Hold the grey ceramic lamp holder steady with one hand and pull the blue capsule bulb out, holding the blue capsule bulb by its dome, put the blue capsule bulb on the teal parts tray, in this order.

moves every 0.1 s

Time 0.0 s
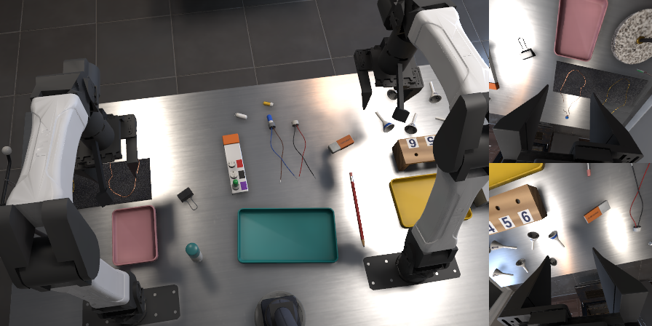C567 R577699368498600500401498487075 L436697326502600500401502486075

hold
R495498501502500500500
R488495502506501501493
R475494502510501501500
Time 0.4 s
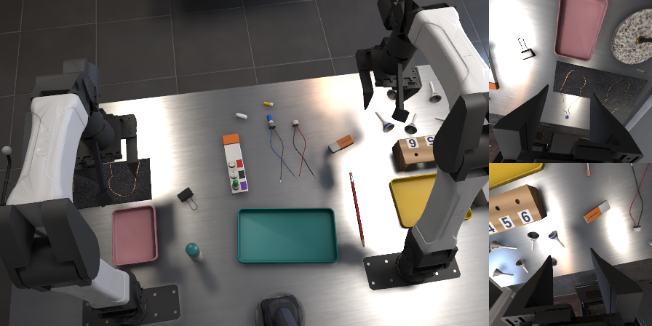C567 R577699369498600500401498487068 L436697326502600500401502486075

R459494502514500501493
R445494502517499501500
R436494504520500502494
R434496507521501502500
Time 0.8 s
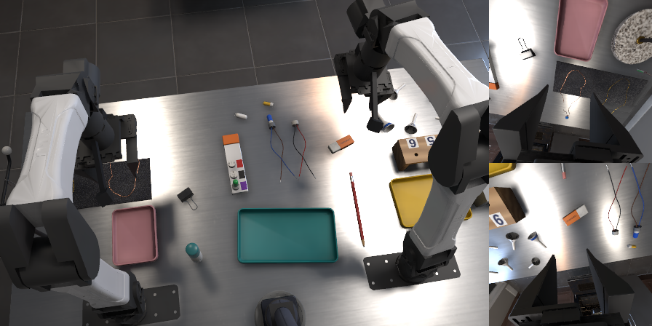C567 R561699367496599510402498482055 L436697326502600500401502486075

R434499509521503503494
R434508510519503502500
R434520510517503501495
R434527509516503501500
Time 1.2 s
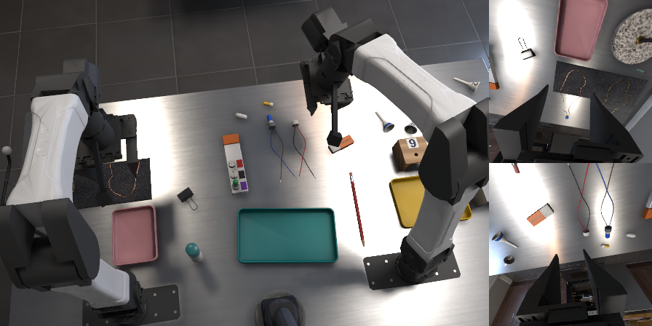C567 R542701366494597523402499479044 L436697326502600500401502486075

R435532509516503501495
R440538509515504500500
R447542509515504500497
R459540509514504501500
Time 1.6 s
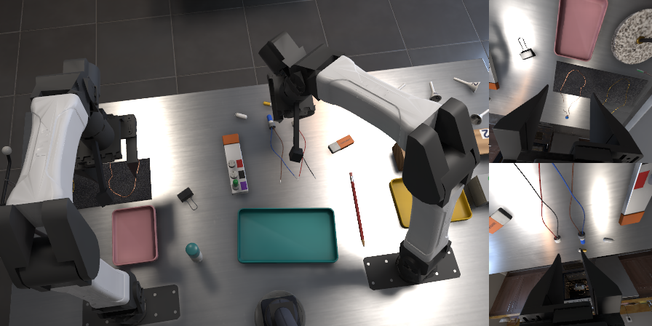C567 R525709366492594534403500477036 L436697326502600500401502486075

R470536510513504501500
R481529511511504501500
R487522511
hold
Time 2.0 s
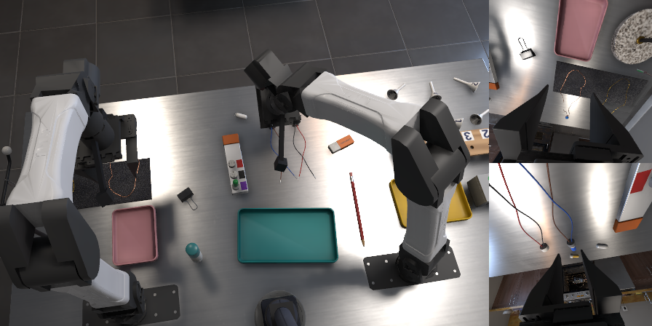C567 R519715367491591542402501479036 L436697326502600500401502486075

hold
hold
R498512502502501499500
hold
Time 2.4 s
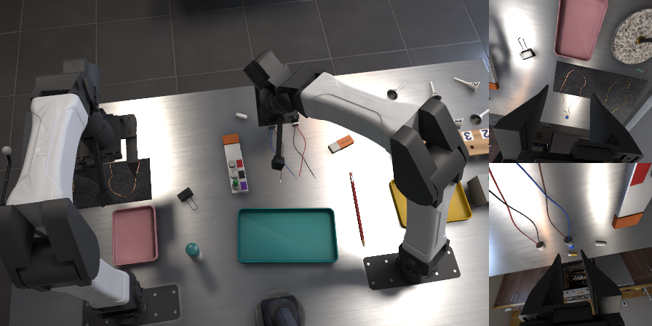C567 R519715368491589544402500479036 L436697326502600500401502486075

hold
hold
R499514501500498499500
R500518502498496500500
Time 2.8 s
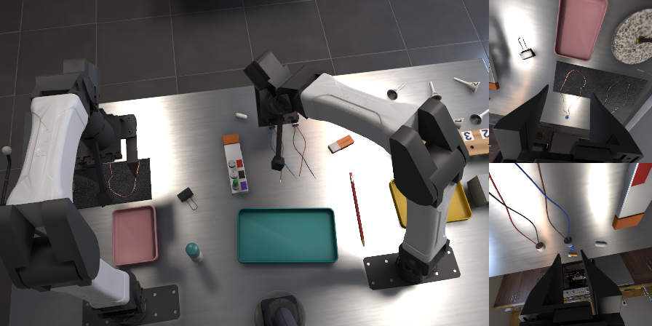C567 R518716368490589544402500479036 L436697326502600500401502486075

R501525502498494500500
R501530502498492500500
R500532501
R501530502498494500500
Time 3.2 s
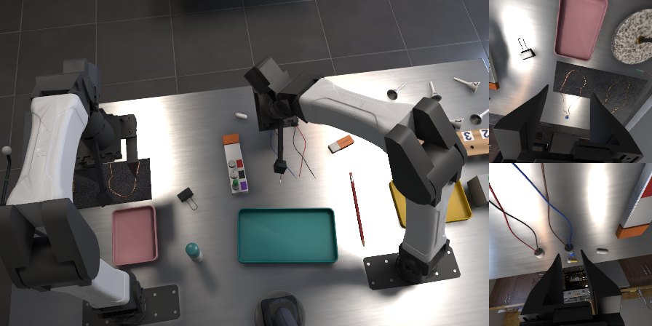C567 R519721368489590543403500475036 L436697326502600500401502486075

R500524503
hold
R499515503
hold
